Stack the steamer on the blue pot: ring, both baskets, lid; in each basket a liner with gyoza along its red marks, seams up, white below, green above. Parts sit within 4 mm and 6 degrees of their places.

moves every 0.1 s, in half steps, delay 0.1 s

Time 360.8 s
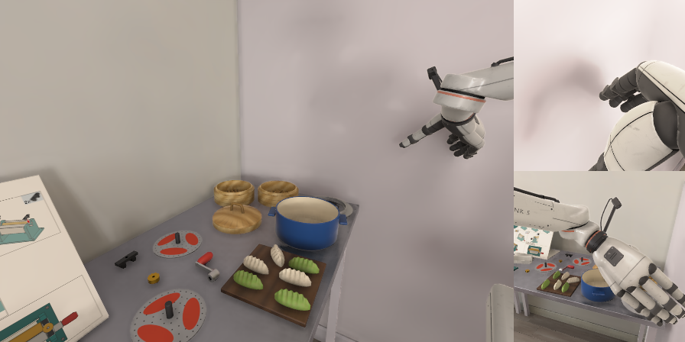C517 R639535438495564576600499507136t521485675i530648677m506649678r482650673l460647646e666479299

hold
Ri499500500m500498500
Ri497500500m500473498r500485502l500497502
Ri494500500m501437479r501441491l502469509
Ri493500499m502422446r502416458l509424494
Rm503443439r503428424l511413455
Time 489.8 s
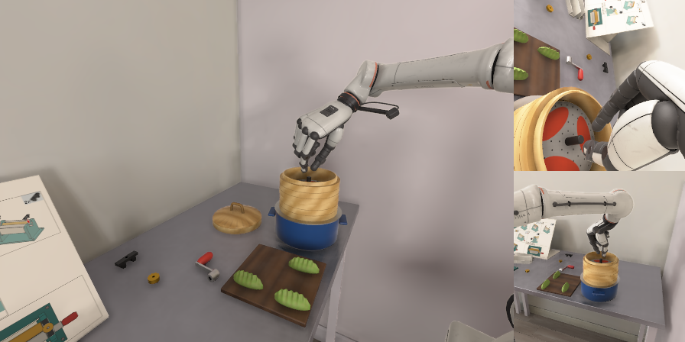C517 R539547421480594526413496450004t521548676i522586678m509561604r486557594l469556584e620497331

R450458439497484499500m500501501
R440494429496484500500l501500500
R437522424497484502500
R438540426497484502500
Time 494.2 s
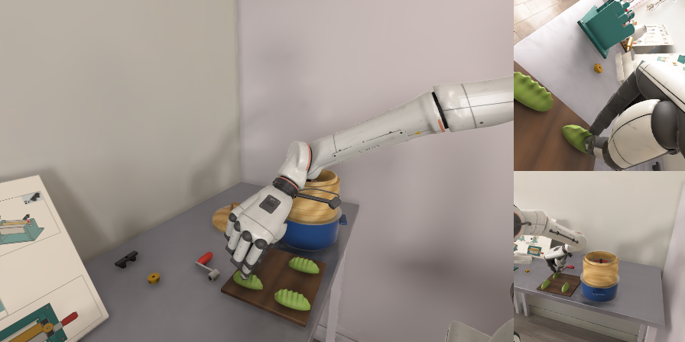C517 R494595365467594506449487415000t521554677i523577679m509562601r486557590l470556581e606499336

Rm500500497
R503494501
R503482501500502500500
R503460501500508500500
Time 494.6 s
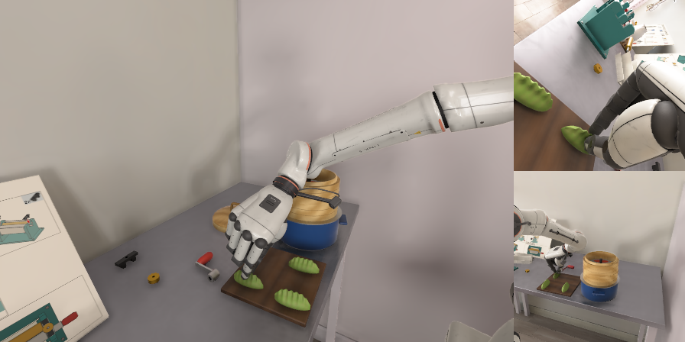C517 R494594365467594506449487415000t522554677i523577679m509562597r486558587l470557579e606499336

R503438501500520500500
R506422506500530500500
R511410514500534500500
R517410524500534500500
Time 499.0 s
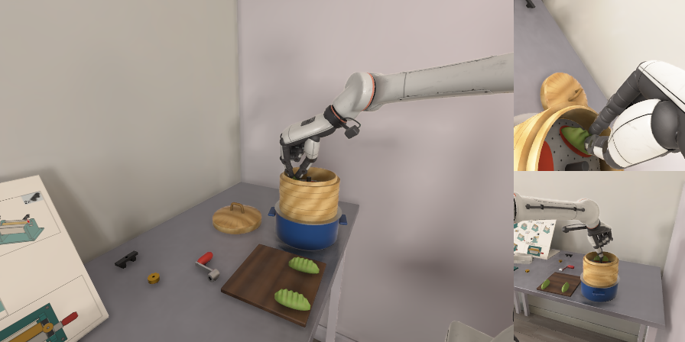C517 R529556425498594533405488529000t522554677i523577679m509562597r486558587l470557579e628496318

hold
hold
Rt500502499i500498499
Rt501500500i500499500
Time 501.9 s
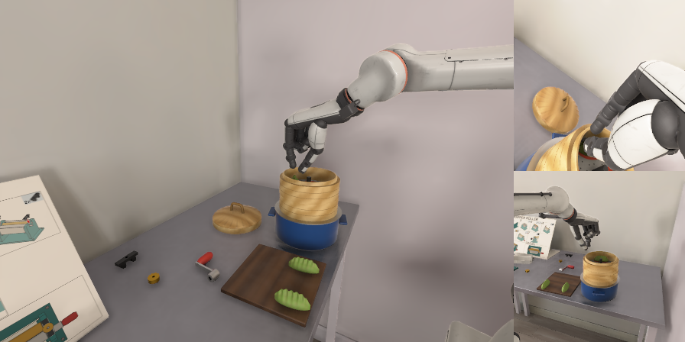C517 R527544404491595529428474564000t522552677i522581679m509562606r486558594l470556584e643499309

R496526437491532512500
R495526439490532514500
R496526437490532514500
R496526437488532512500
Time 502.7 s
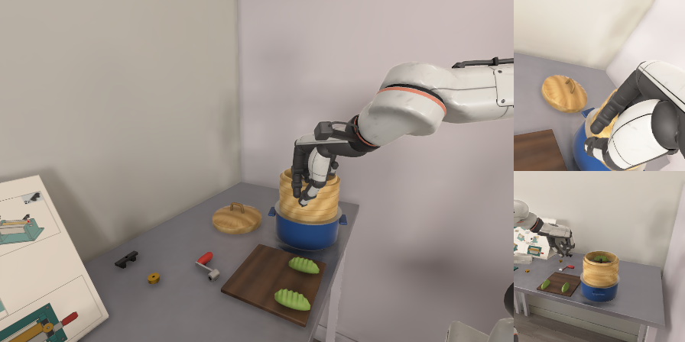C517 R525555376483596523472473592000t522552677i522581679m509562606r486558594l470556584e653501319

R496532437486532508500
R497536438486532508500
R496540441485534509500
R497542446484532508500
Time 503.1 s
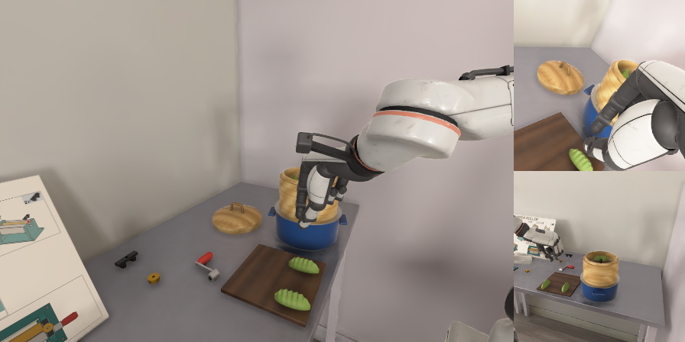C517 R524561363479596520498479598000t522552677i522581679m509562606r486558594l470556584e646499324

R496546448485532507500
R497550453485532507500
R498558459484534508500
R500562465482532509500
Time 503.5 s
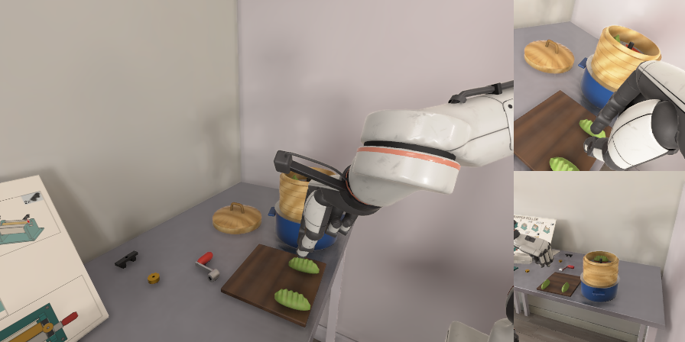C517 R522571352476596517523488597000t522552677i522581679m509562606r486558594l470556584e636497325

R500562474484530508500
R501560483485528507500
R502546492489522505500
R503530498492514503500
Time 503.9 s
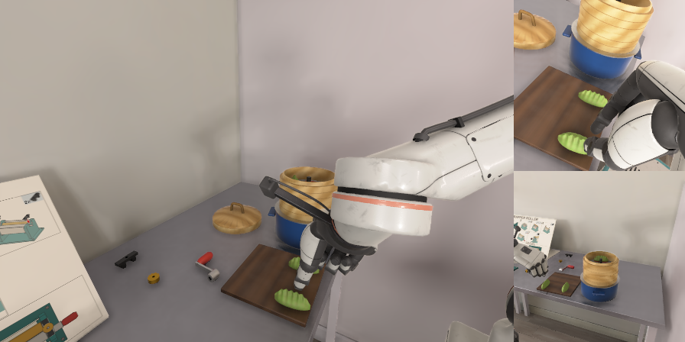C517 R522584347473595514545500589000t522552677i522581679m509562606r486558594l470556584e627496324

R503516501494508501500
hold
hold
hold
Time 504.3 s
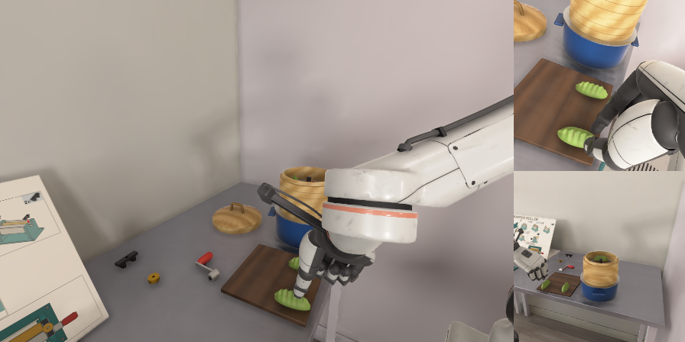C517 R522588346473596512550503587000t522552677i522581679m509562606r486558594l470556584e624496323

hold
hold
R502498503
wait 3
R497504507t500496499i500504499
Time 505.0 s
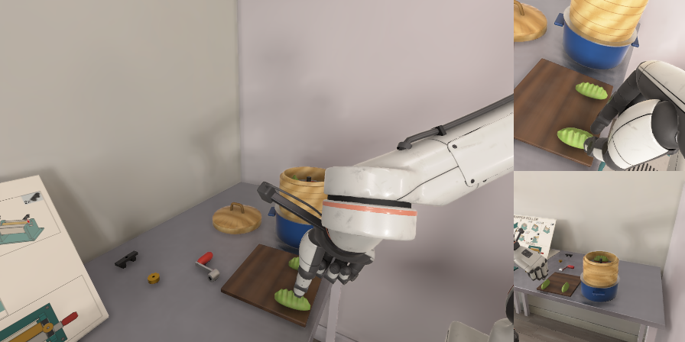C517 R522587346473596512550503587000t522552677i522581679m509562606r486558594l470556584e625496323

R492510514
R486522523t500496500
R484532527500498500500
R490530518
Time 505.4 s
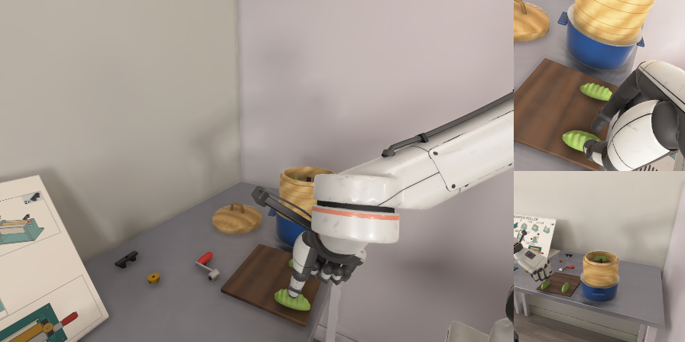C517 R519591350473596512549503587004t522548676i523585678m509562606r486558594l470556584e622496323

R499522506
R503510501
hold
hold
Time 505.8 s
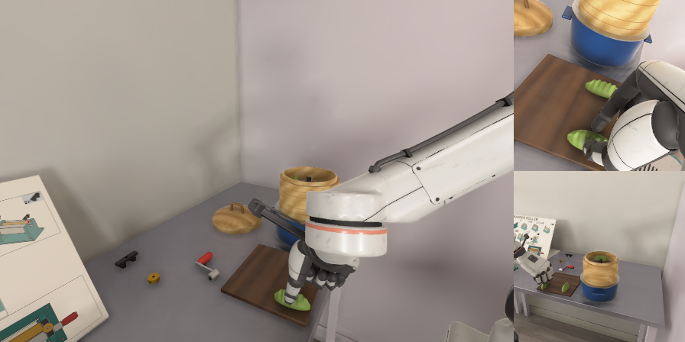C517 R519595351473596511549503587004t522548677i523585678m509562606r486558594l470556584e619496323

Rt500504500i500499500
Rt500506500i500497500
R501498502
Rt500505500i500496501
Rt500505500i500496501
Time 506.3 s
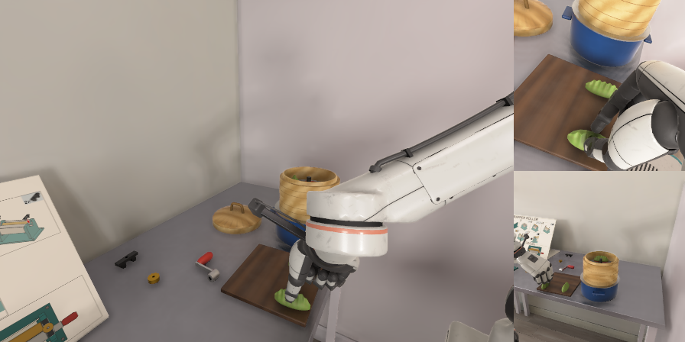C517 R519595351473596511549503587000t522553677i523583678m509562606r486558594l470556584e619496323

Ri501495500
Ri501494500
Rt500503498i501494498m500500498r500500498l500500499
Rt500504498m500500496r500500496l500500497
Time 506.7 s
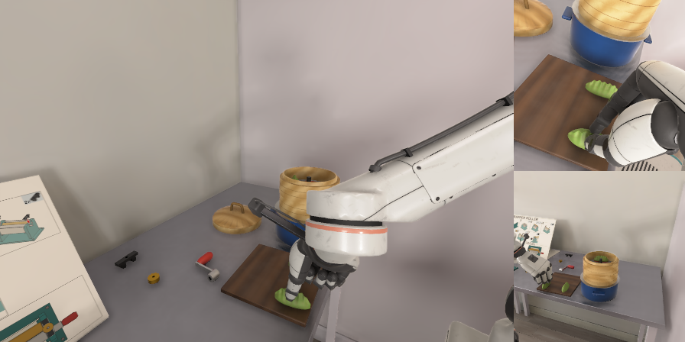C517 R519595351473596511549503587000t522556677i523580679m509562606r486558594l470556584e619496323

Ri500496498m500499495r500500496l500500496
Rt500504499i500497499m500500495r500500496
Rm500500496r500501496l501501497
hold
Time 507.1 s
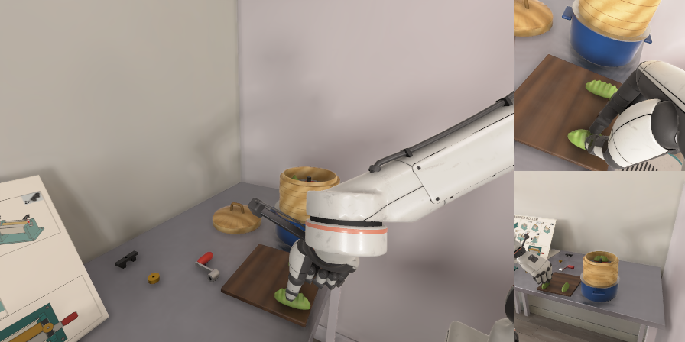C517 R519595351473596511549503587000t522555676i523579679m509561601r486557590l469556581e619496323

R503496501
R503486501
R502468503500498500500m500500498r500500499l500500499
R504442510500492500500
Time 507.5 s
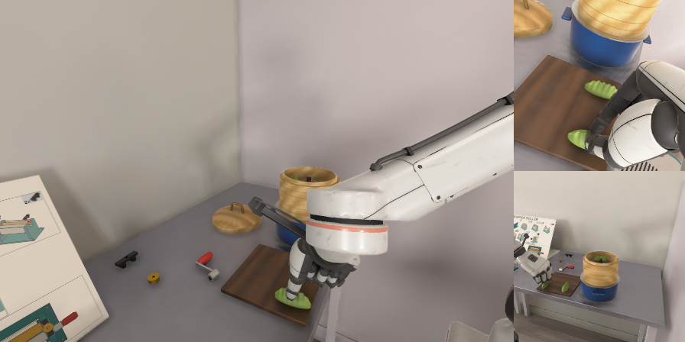C517 R519594351473596512549503587000t522555677i523579679m509562598r486558587l470557579e620496323

R509420518498484501500
R516406533498480501500
R521404548498480501500
R525410562498480501500
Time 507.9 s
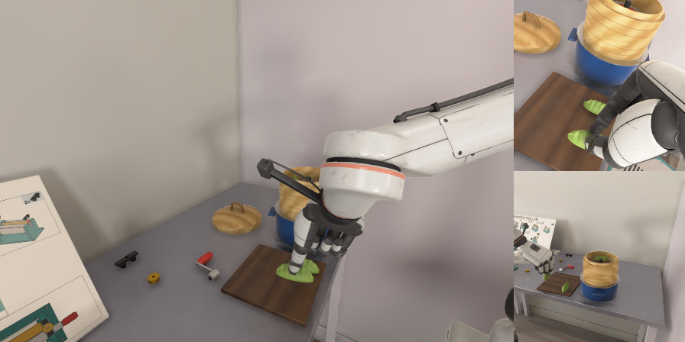C517 R520578355472596508540504592000t522555677i523579679m509562597r486558586l469557578e631496324

R528418572501480502500
R530426578501480502500
R532432582500480500500
R533434588500478500500
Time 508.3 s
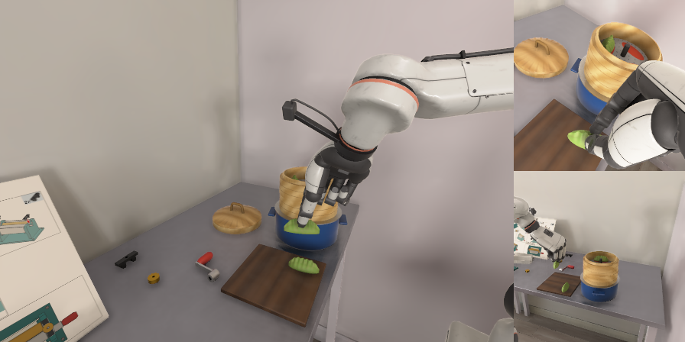C517 R526560369470595501524506597000t522556677i523579679m509562597r486558586l469557578e644498320

R534438589501478502500
R533438588501480502500
R534440589501480502500
R534446592503480501500
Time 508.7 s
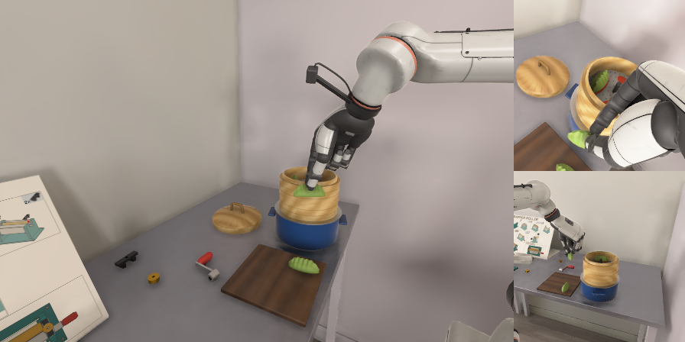C517 R533546388470595494508508599000t522556677i523579679m509562597r486558586l469557578e646500312

R535454594503480501500
R534478589500482500500
R528508576500484500500
R516526549501488502500
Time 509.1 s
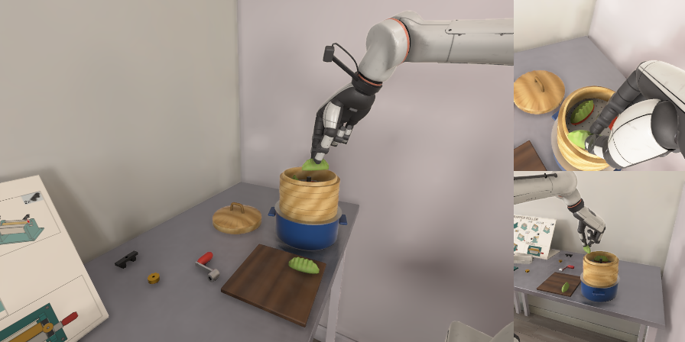C517 R541537407472595489492509599000t522556677i523579679m509562597r486558586l469557578e637498310

R505528520503494501500
R501520502
hold
R500500500
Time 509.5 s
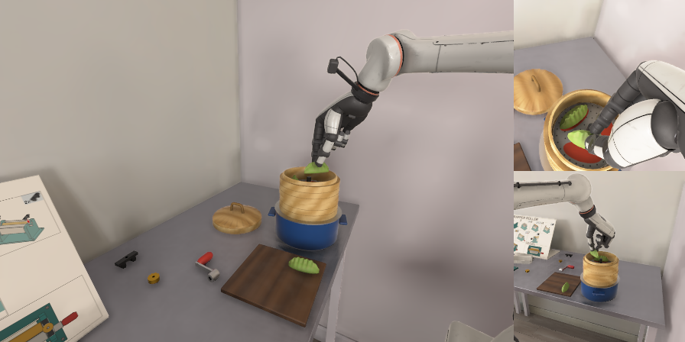C517 R543542413472595487486509599000t522556677i523579679m509562597r486558586l469557578e634498310

hold
hold
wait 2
R499500498
hold
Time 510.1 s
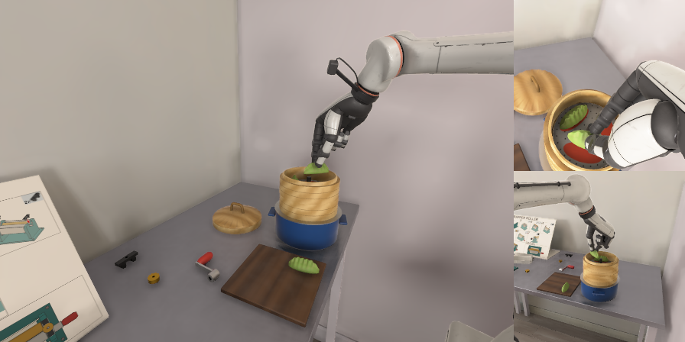C517 R543542413472595488486508599000t522556677i523579679m509562597r486558586l469557578e634498310

hold
hold
R502504499
R502510499500498500500
R502520499500496500500t501504499
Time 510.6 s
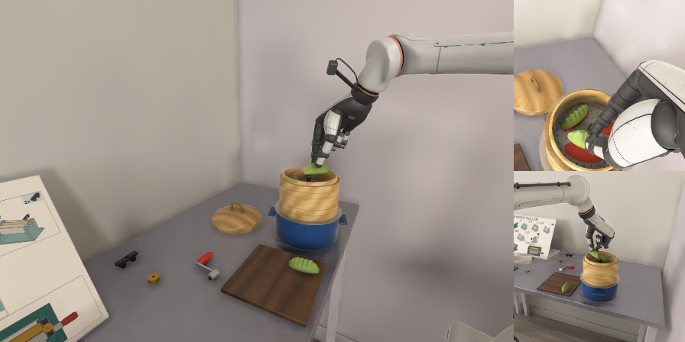C517 R543543413472595488486508599000t522556677i523579679m509562597r486558586l469557578e635498310

R502530499498496501500
R503536498498496501500
R503538498500496500500
R502536499
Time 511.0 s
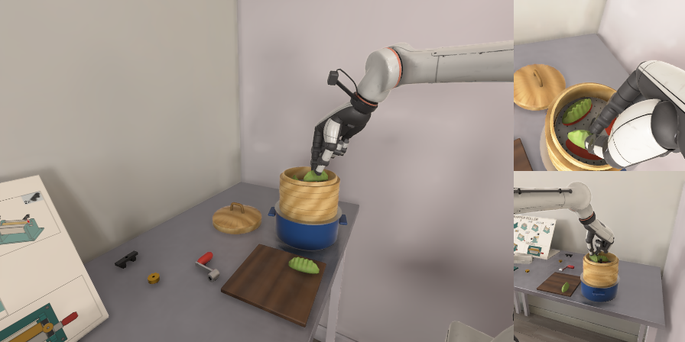C517 R543549413472595486483509598000t522556677i523579679m509562597r486558586l469557578e635498309

R500532500
R501524502
R503514501
hold
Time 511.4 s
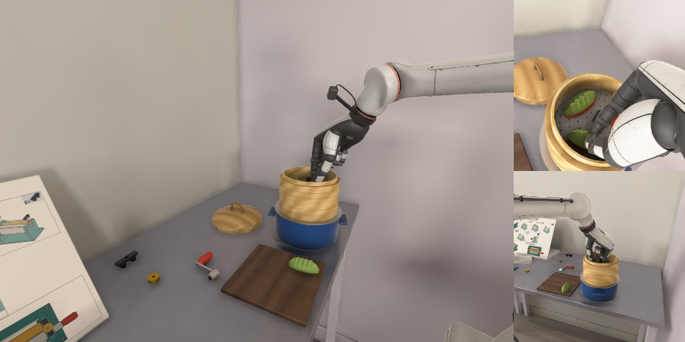C517 R543556413473595486482509598000t522556677i523579679m509562597r486558586l469557578e635498309

hold
hold
Rt500502499
R500500500t500501500i500499500
Rt500499500i500501500
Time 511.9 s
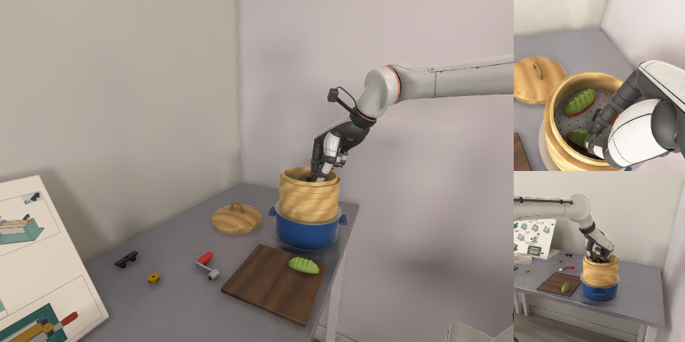C517 R543557413473595486482509598000t522556677i523579679m509562597r486558586l469557578e635498308

Rt500499500i500502500
Rt500498500i500503500
hold
hold
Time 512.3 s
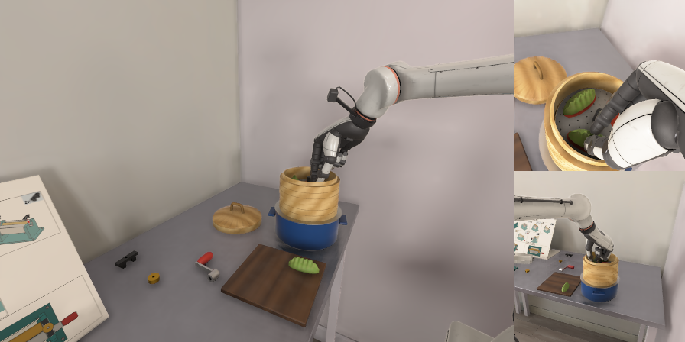C517 R543557413473595486482509598000t522554677i523580679m509562596r486558586l469557578e635498309

Ri499502500
hold
R500496500i499502500
R500494500
Rm500500501r500500501l500500501
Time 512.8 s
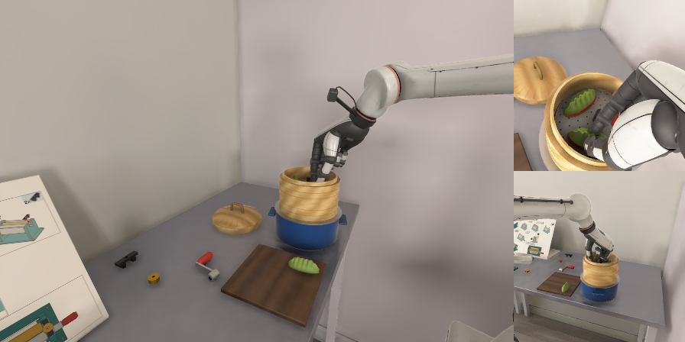C517 R543556413473595486482509598000t522553677i522582679m509562597r486558586l469557578e635498309

Ri500499500m500500503r500500503l500500502
Rm500498505r500498504
Rm500499505r500498504l500500502
R503498501m500500503r500500503l500500502
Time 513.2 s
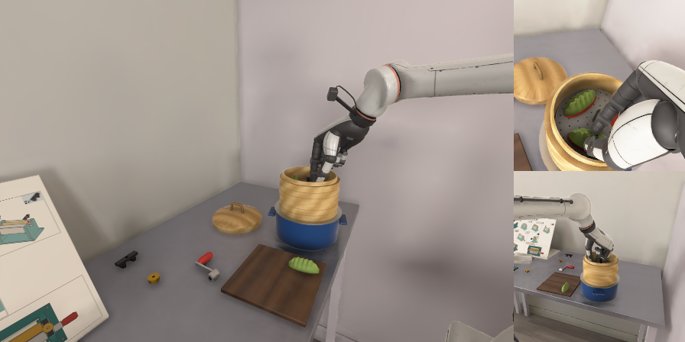C517 R543556413473595486482509598000t522553677i522581679m509561601r486557590l469557580e635498309

R503486501m500501503r500500503l500500502
R502470499m500501503r500501502l501500502
R499446494502504499500r500500502
R496430482503510498500l501499502
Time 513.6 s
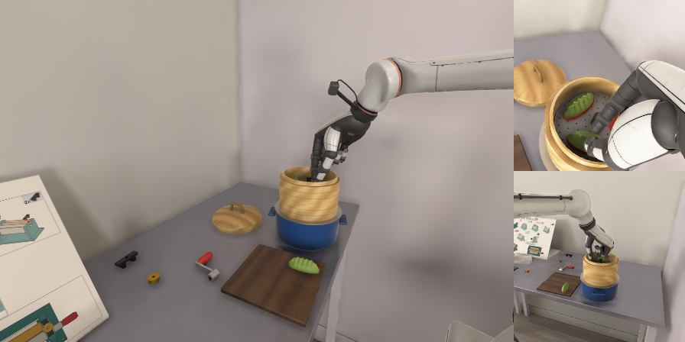C517 R543552412473595486483509598000t522553677i523581679m509561605r486557593l469557582e635498309

R489444448507518496500
R480472418507522496500
R477502406507524496500l500499501
R477524406507524496500
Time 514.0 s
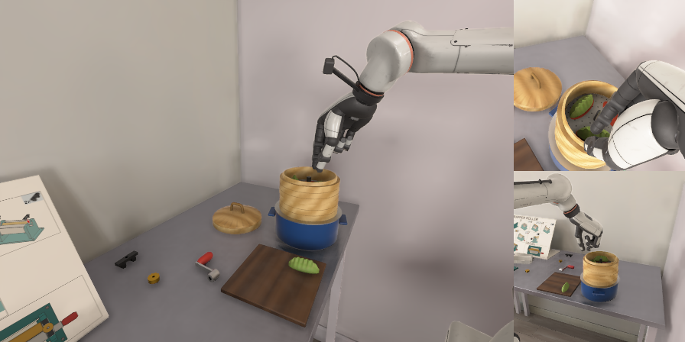C517 R540542400473596496497504600000t522553677i523581679m509562605r486557594l470556584e642499308

R479544409507526496500
R480558414507526496500
R479578421506526499500
R483592435506526499500
